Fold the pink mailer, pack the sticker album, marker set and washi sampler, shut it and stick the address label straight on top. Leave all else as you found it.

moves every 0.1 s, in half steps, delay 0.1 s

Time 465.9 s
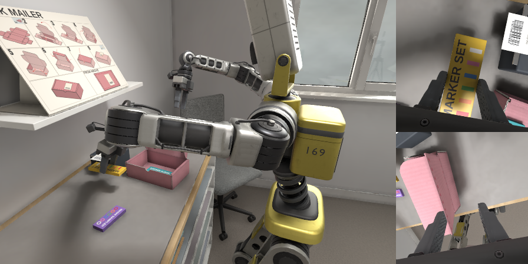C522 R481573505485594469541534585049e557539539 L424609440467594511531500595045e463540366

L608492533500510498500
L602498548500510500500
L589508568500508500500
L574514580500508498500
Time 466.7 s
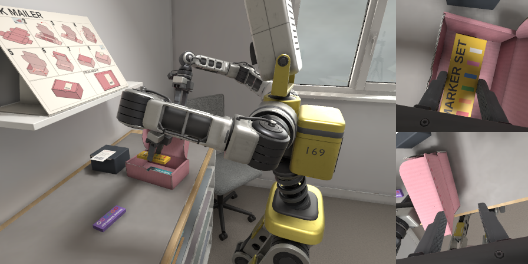C522 R481573505485594469541534585049e557539539 L459611462469594514543501590045e465539385

L500500500
hold
L500508500
L498540500
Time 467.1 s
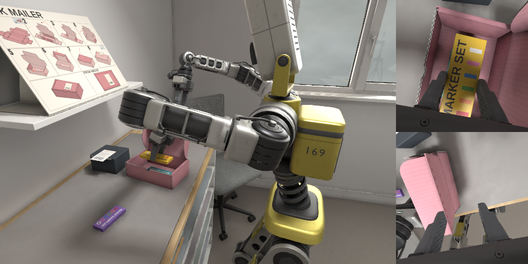C522 R481573505485594469541534585049e557539539 L460611462469594515544500590045e465540385

L498572500
L500570500
L500546500
L500526500
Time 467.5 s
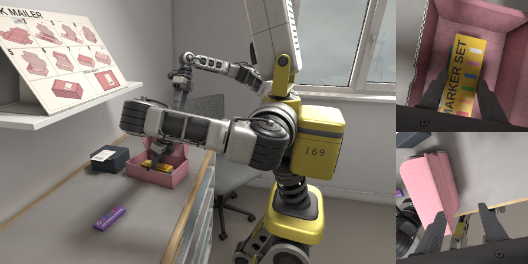C522 R481573505485594469541534585049e557539539 L459624462469594515544500590045e465547388

L500514500500500500513
hold
hold
hold
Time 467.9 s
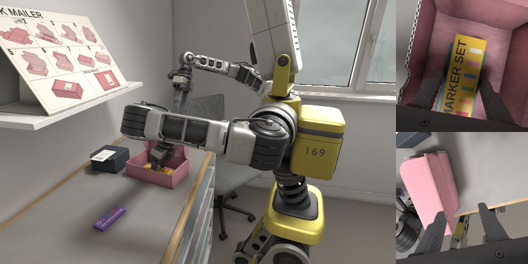C522 R481573505485594469541534585049e557539539 L459627462469594515544500590058e465548388

L500496500
L500472500
L500444498
L497428492
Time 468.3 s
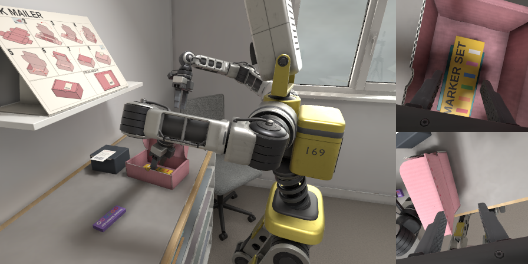C522 R481573505485594469541534585049e557539539 L459621462469594515544500590058e465545387

L491428479500496500506e502452471
L476448447506472497500
L461472413509444493500
L455484398511432490500
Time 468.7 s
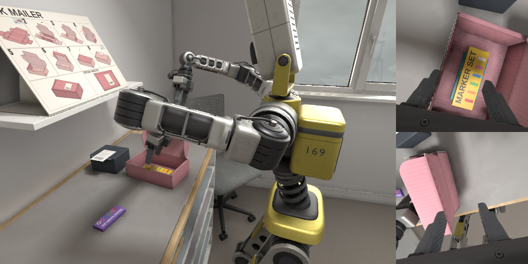C522 R481573505485594469541534585049e557539539 L454609451469594512523495597064e464538375

L454488396510430488500
L456492395510432486500
L457500397510432484500e510504418
L457512397508432483500
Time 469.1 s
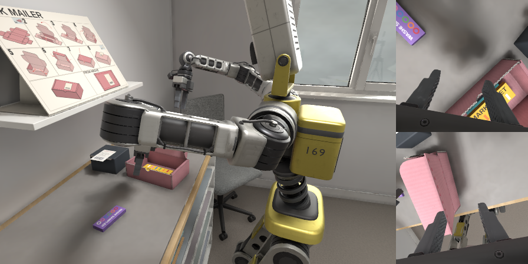C522 R481573505485594469541534585049e557539539 L444607427474596505470487594064e465539355

L457526399505434481500
L457542403505434479500
L461550411505434479500
L467546424505434477500
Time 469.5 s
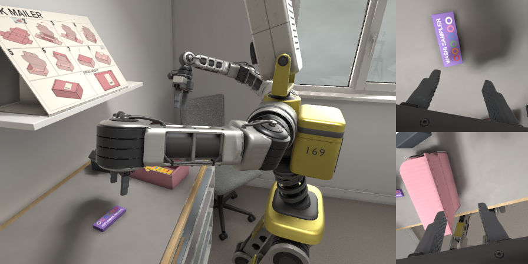C522 R481573505485594469541534585049e557539539 L435616406489599500425492566064e468545341

L475534443505440477500
L487518470502464486500
L497504490499488496500
hold
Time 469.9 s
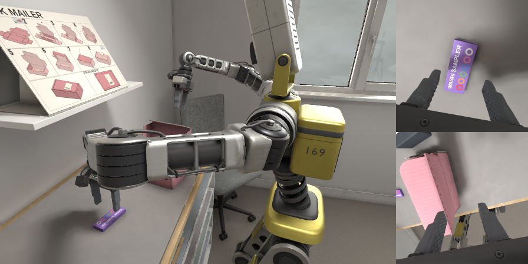C522 R481573505485594469541534585049e557539539 L432620398500600500409500541064e469548338

L500500502
hold
hold
L504524497500502500500
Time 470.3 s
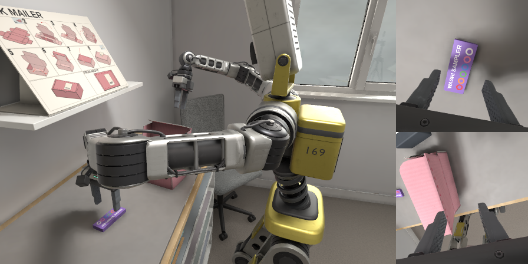C522 R481573505485594469541534585049e557539539 L432620398500600500409500541064e469548339

L508546497500504500500e498510502
L504548497
L500536500
L500524500
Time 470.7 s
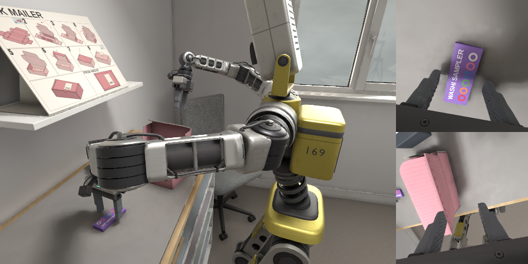C522 R481573505485594469541534585049e557539539 L433630398500600500410500543064e468551340

L500514500500500500472
hold
hold
hold
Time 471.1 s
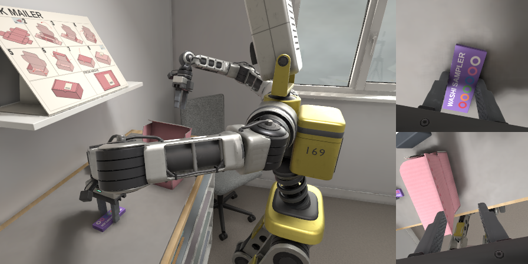C522 R481573505485594469541534585049e557539539 L433632397500600500410500543039e468552340

L500496500
L500476500500500500496
L503452508500504500500
L516436540500530500500
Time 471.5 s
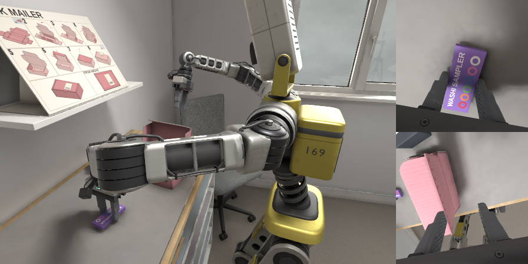C522 R481573505485594469541534585049e557539539 L433626398500600500410500544039e468550339

L531430572500556500500
L537430589500566500500
L538434595500568500500
L541452601500568500500e485472577
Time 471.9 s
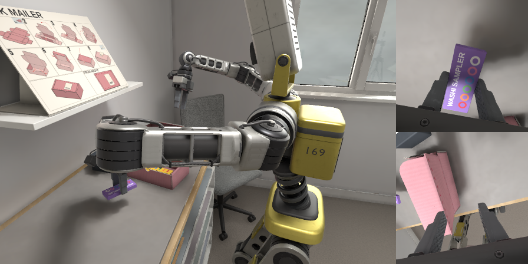C522 R481573505485594469541534585049e557539539 L440611417500600500440500580039e465544350

L544470607500568500500
L546490608500568500500
L547504610500568498500
L545516611502568498500
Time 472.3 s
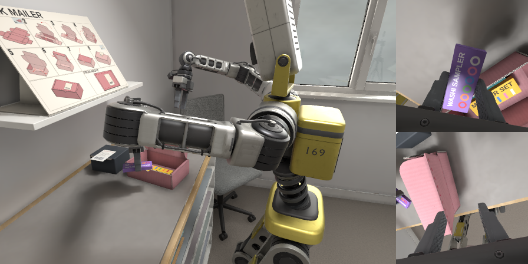C522 R481573505485594469541534585049e557539539 L451608441500600499489501599039e463542371

L544520607502568500500
L537518589502566502500
L528514569502562502500
L514508538500538500500
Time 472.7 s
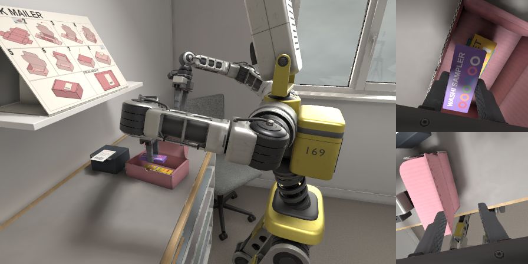C522 R481573505485594469541534585049e557539539 L459612461500600500539500592039e465546390

L504504512500514500500
L500500500
hold
hold
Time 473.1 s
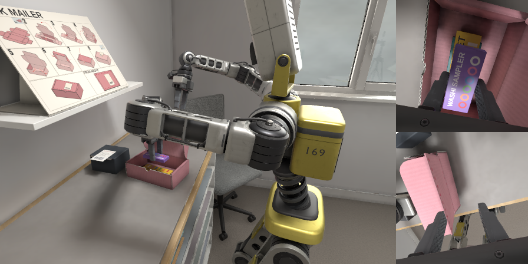C522 R481573505485594469541534585049e557539539 L459612462500600500545500590039e466547391

hold
L500528498
L500556500
L500556500
L500540500
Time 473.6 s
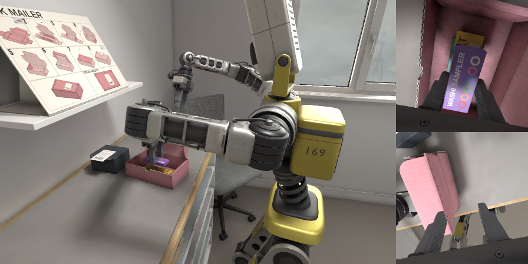C522 R481573505485594469541534585049e557539539 L459620462500600500544500590039e466551392

L502526500
L500516500500500500513
hold
hold
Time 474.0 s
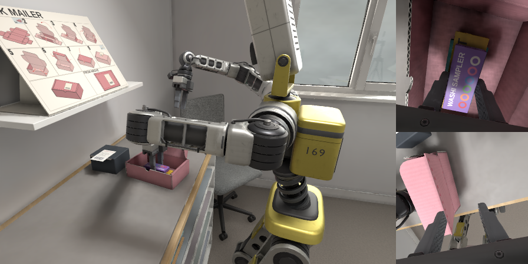C522 R481573505485594469541534585049e557539539 L459625462500600500544500590051e466553392

hold
L500494500
L500472500
L500446498
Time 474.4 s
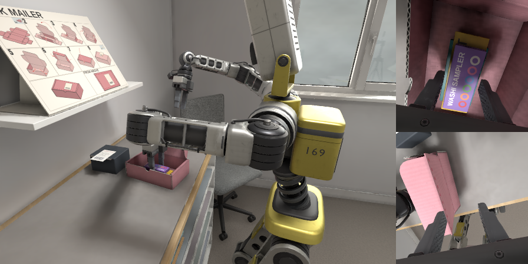C522 R481573505485594469541534585049e557539539 L459624462500600500544500590052e466552392

L497436492
L486440488506498499475
L449458485530486496500e485486425
L413474485558476494500
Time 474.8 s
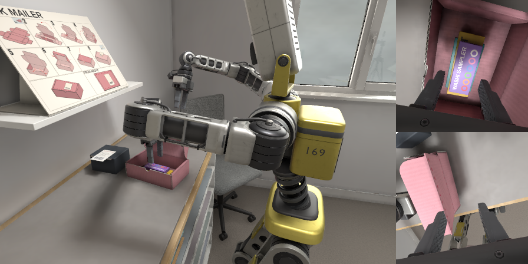C522 R481573505485594469541534585049e557539539 L457611461500600505543495590028e464546384

L395484485570472492500
L391488486572470491500
L391496488572470491500
L391504488572470491500
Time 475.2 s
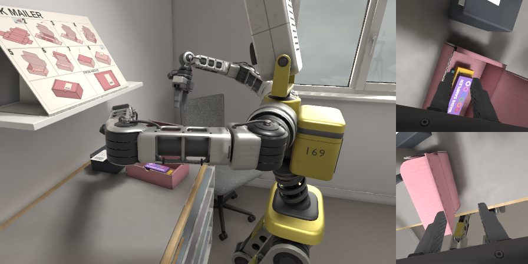C522 R481573505485594469541534585049e557539539 L434607457500584554521447582027e463559359

L391516488572470491500
L395524487572470493500
L411526489572470493500
L434522492568472492500
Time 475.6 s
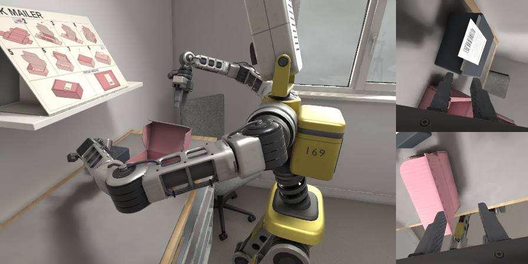C522 R481573505485594469541534585049e557539539 L410611454487544589502411545027e469582354

L465516495542482496500
L490506499
L501498504
L503500504502500500500
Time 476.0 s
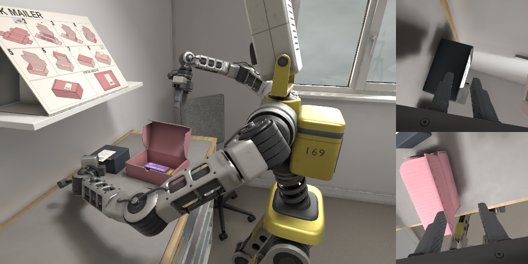C522 R481573505485594469541534585049e557539539 L403613453478521595496402521027e472591357

hold
hold
hold
hold
R483518464491500505503 L496500527
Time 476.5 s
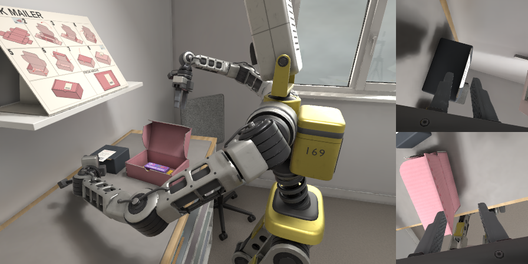C522 R481573505485594469541534585049e557539539 L404613453478520595496402520027e473591357

R463536431479500511500 L489500550
R458544419475500512500 L489500550
R460542423477502511496 L493500531498500500473
R471538442e479514493 L498500514
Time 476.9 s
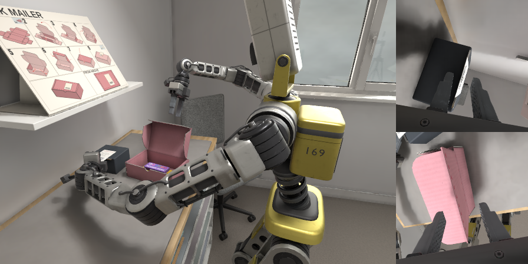C522 R473580491479587456538548579051e551546538 L402613462478520595496402520027e471590367

R483534464500500500491
R486526474511500494500 L500502500
R486520472523500489495 L500500498
R480512459543500479500 L496494488
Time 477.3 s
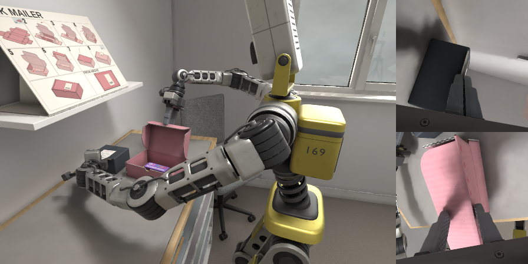C522 R469587482480589459539546580035e544544534 L402613463478521595497402520001e471590368

R474510445558500471500 L492482475
R471512442558500471500 L483464452
R472518446549500477500 L481454440500500498500
R474526449530500485497 L488468461
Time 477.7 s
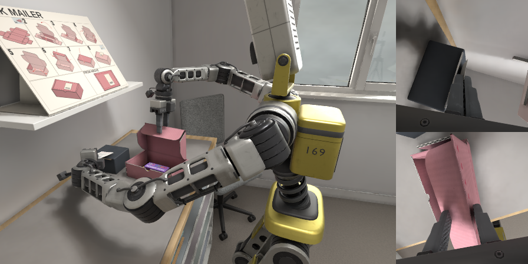C522 R464589470499600498544503590035e522534509 L399607455478521595496402520000e470586360

R477534451515500494510 L496490488
R480542459510500497503
R482548462508500497503
R485546470506500497500
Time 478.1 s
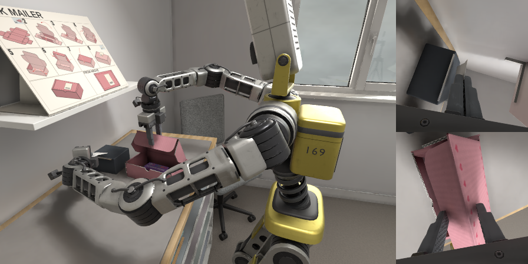C522 R459597461505599512544487589036e513538495 L398605452478521595495402521000e470585359

R489542481504500497500
R495526491502500500497
hold
hold
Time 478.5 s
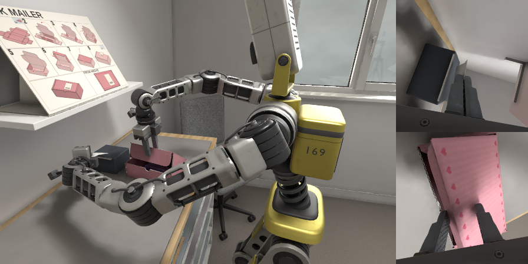C522 R457603457507599515543483589039e511541490 L398605452478521595495402521000e470585359

hold
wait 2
R498514498500500498503 L500492484
R497526494504500497504 L507486467
R495530493507500495500 L543494447501504504500
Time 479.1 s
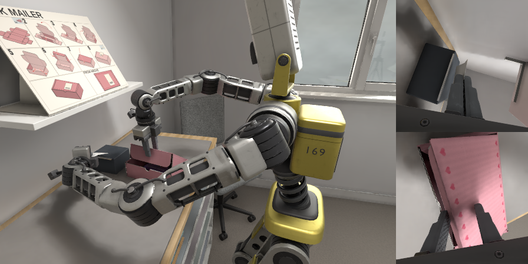C522 R457605456508598516543482588043e510542488 L399603450478521595495402521000e470585355

R497526492509500495500 L582504437503510506500
R497522494 L599506431503512506500
R497520492496500501507 L603504432503512506500
R494516489479500509500 L603504432503512506500
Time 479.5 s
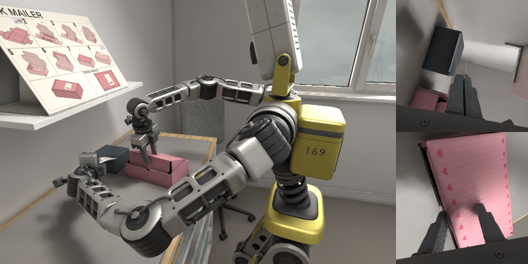C522 R456610454510597521543476587050e509545483 L416604436483519597500402520000e481587332

R492512485462500518500 L600506435503512508500
R494510485464500517500 L585504445503512508500
R496514488474500514500 L565504458501512506500
R497522490483500509500 L535502475
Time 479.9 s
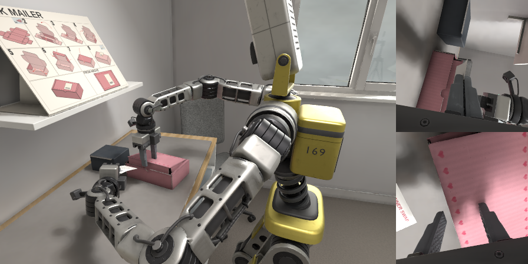C522 R455612452500600499544501590050e512547496 L436605423490517598507402518000e492584317

R495524495489500506500
R498520498
R498512498 L498502500
R498508500 L500502500
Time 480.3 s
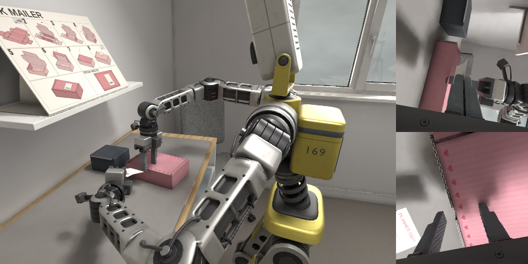C522 R454616451496600493544508589050e513549498 L439605421492517598508402518000e493583316

hold
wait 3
L498502500
L498502498
L498502498
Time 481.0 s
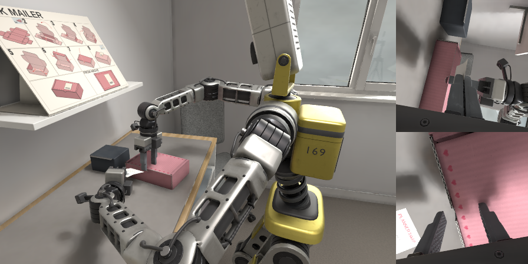C522 R454616451496600493544508589050e513550498 L439605421492517598508402518000e493583316

hold
hold
R501484504
R506462515498500500460 L501500506
R521458545498500500460 L520500538
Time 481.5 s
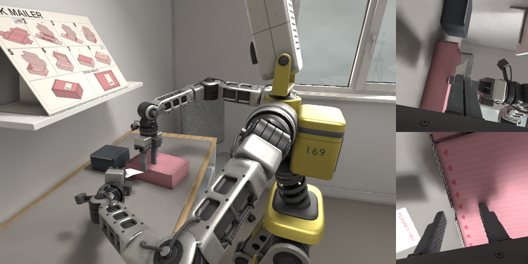C522 R454614451496600493544508589050e514547500 L439606421492517598508402518000e493584316

R535468572498498500460 L537502571
R539476585498498502488 L543504587
R538480579498500500500 L543504587
R523486549498500500500 L543504587500502500500
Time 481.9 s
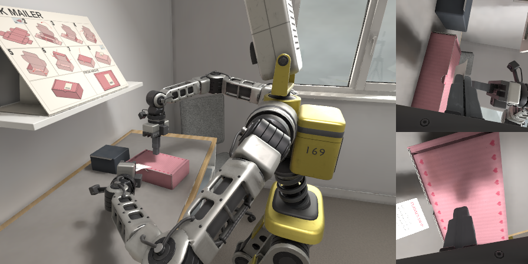C522 R462607467495599491543510590000e524544516 L447606436492517598508402518000e488587323

L543502583
L535502570
R500504498 L526504555
R500518500 L520512538
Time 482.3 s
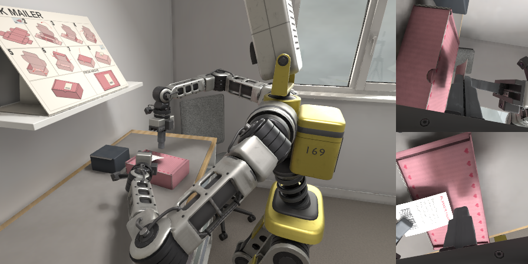C522 R464606471495599490543511590000e525544517 L455607453493517598508402517000e481587332

R500534500 L514522524
R500542500e495510497 L506524513
R500540500e495512497 L503520504
R500534500 L500512500
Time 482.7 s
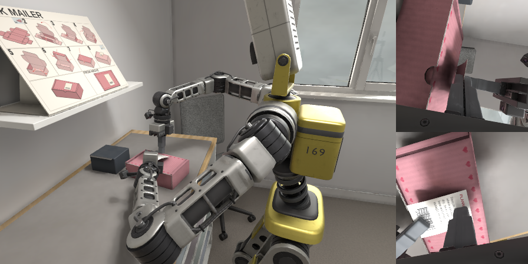C522 R464613471495599491543510590000e524546517 L458611458493517598508402518000e481591335

R500526500 L500504500500500500513
R500514500 L500496500
L499494496
L500496488
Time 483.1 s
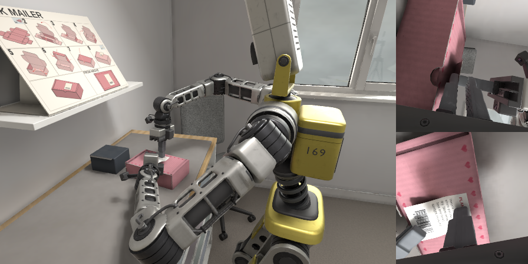C522 R464616471495599491543511590000e524548517 L458611458493517598508402517013e481591335

L500496476
L500496458
R500510500502500498512 L501488441
R500492500513500492500 L503470427
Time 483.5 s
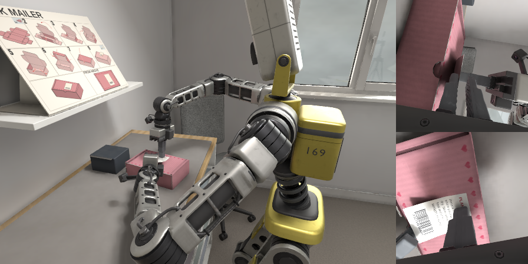C522 R464616471495599491543511590000e524548517 L458610451493517598508402518013e485589327

R500478500525500488500 L504452415
R486478472517500493500 L505440412
R474492445 L508434418502500500540
R482516460 L504442433502500500540
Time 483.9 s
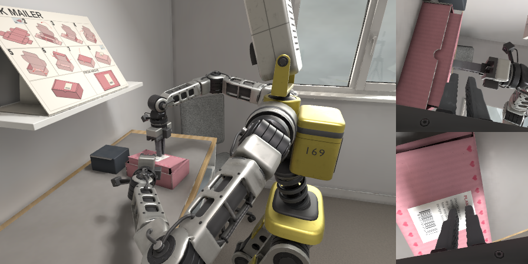C522 R461612466501600502543498590012e517545506 L459599432493517598508402518014e495578312

R494532489 L503456451500502500539
R500532502 L502474475
R501520504
R501496504
